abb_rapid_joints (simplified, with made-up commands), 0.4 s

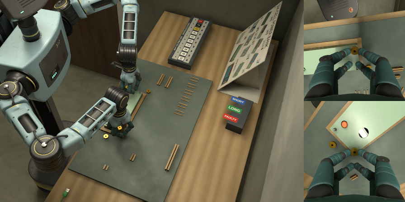R joints 91 44 -95 114 -91 86 -152, 419 -134 62, 0 0 -100, 75 66 0, 13, tips 18 -14 131, 19 15 131, -19 6 128, -19 -7 127. L joints 110 33 -115 116 -80 71 152, 394 90 62, 0 0 -100, 27 96 0, 15, tips 19 16 131, 19 -15 131, -19 -12 130, -19 11 130. Torso joints 635. Base. Camera 716 -782 1199, -15 58 -80, 97 25 0
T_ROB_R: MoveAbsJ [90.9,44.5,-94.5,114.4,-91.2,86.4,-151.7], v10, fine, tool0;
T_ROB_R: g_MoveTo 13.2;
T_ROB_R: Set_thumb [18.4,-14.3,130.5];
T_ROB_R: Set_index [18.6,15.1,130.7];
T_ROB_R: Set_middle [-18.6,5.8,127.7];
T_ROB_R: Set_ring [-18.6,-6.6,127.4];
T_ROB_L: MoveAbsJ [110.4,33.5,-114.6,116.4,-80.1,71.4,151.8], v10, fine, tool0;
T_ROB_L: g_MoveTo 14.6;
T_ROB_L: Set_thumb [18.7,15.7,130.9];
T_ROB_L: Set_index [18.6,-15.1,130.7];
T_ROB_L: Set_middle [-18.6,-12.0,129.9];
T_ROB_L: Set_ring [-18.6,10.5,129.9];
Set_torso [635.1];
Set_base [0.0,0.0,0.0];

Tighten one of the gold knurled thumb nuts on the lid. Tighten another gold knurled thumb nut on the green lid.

T_ROB_R: MoveAbsJ [91.5,46.3,-95.2,117.2,-90.9,86.1,-114.1], v30, fine, tool0;
T_ROB_R: g_MoveTo 0.4;
T_ROB_R: Set_thumb [18.4,-3.1,125.9];
T_ROB_R: Set_index [18.6,-2.3,123.1];
T_ROB_R: Set_middle [-18.6,-2.9,123.2];
T_ROB_R: Set_ring [-18.6,1.1,123.9];
T_ROB_L: MoveAbsJ [109.2,32.3,-113.0,117.0,-80.9,72.1,117.6], v30, fine, tool0;
T_ROB_L: g_MoveTo 0.0;
T_ROB_L: Set_thumb [18.7,3.0,126.5];
T_ROB_L: Set_index [18.6,2.5,123.4];
T_ROB_L: Set_middle [-18.6,1.3,123.8];
T_ROB_L: Set_ring [-18.6,-3.3,123.2];
